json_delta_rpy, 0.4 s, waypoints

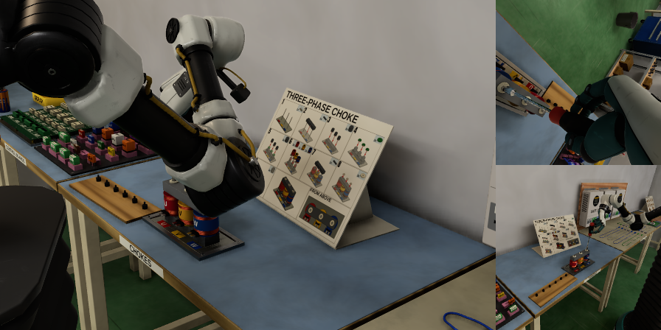R 540 -342 279, 72 -15 -68, -18 90 -40, 24, tips 14 31 124, 23 71 125, 6 69 125, -10 43 56, -22 42 51. Base. Camera -736 -311 663, 93 -11 -35, -12 -99 -1

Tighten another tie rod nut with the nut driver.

{"arm": {"position": {"x": -0.7, "y": -0.1, "z": -1.9}, "rotation": {"roll": -0.1, "pitch": -0.5, "yaw": 0.0}, "grip": 0.10, "thumb": {"thumb_x": 2.4, "thumb_y": 24.1, "thumb_z": -9.0}, "index": {"index_x": -0.8, "index_y": -11.5, "index_z": -2.8}, "middle": {"middle_x": -0.4, "middle_y": -14.2, "middle_z": -5.5}, "ring": {"ring_x": -0.2, "ring_y": -0.4, "ring_z": -0.3}, "little": {"little_x": 0.6, "little_y": -0.8, "little_z": 0.8}}, "base": {"forward": 0.2, "left": -0.1, "turn_left": 0.0}}
